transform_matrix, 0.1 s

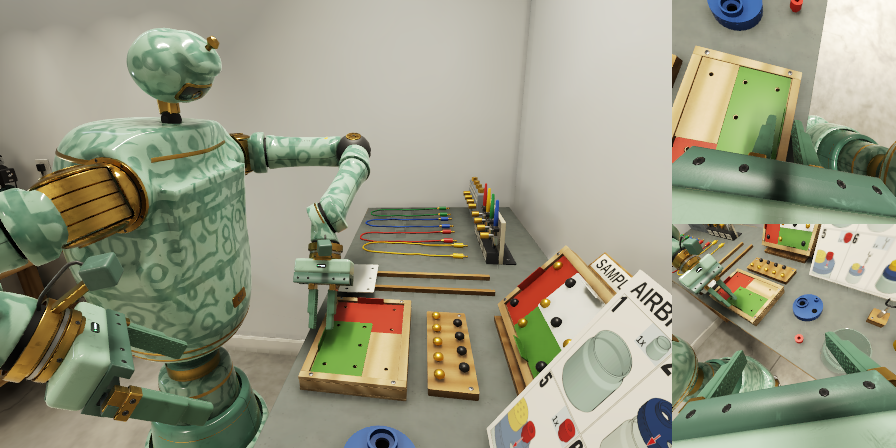R 292 -385 198, 53 52 -67, 70 -72 -1, 110. L 360 -77 68, 0 -53 -85, -100 1 0, 23. Base. Camera 542 -675 474, -21 92 -32, 98 20 -7
right matrix: 0.485 0.696 0.530 0.292 0.459 -0.718 0.523 -0.385 0.744 -0.010 -0.668 0.198; gripper: 0.110
left matrix: -0.008 -1.000 -0.001 0.360 -0.847 0.007 -0.532 -0.077 0.532 -0.004 -0.847 0.068; gripper: 0.023
base: 0.000 0.000 0.000

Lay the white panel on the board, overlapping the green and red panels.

right matrix: 0.485 0.696 0.530 0.292 0.460 -0.718 0.522 -0.384 0.744 -0.009 -0.668 0.198
left matrix: -0.006 -1.000 -0.005 0.357 -0.894 0.007 -0.448 -0.025 0.448 0.001 -0.894 0.084
